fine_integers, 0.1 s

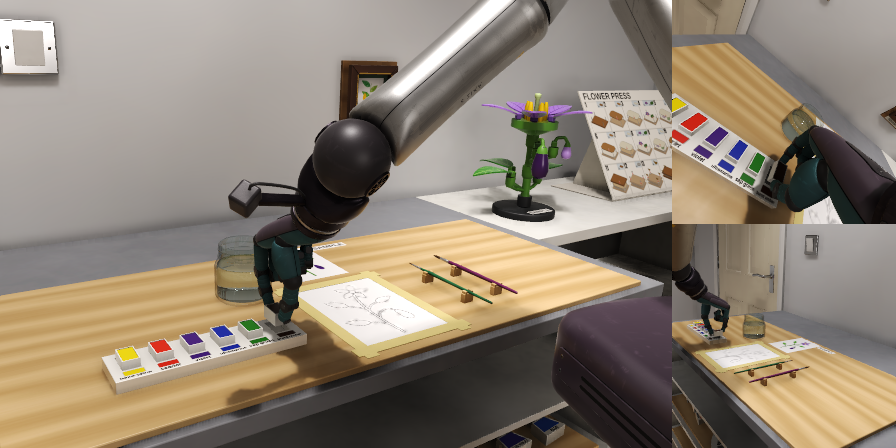R 373 396 51, 4 2 -100, 93 37 5, 14, tips 15 26 124, 15 67 125, 7 45 63, -10 42 56, -22 42 51. Base. Camera -306 469 359, 94 -20 -28, -19 -98 4
37347,39552,5123,17456,25802,618,1434,1525,2640,12384,1536,6677,12476,661,4471,6308,-1008,4214,5608,-2199,4191,5056,0,0,0

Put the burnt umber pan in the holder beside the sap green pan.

37329,39566,4938,17459,25800,623,0,1592,3544,12164,1701,5781,12235,663,4479,6309,-1060,4166,5681,-2163,4193,5042,-17,-7,1
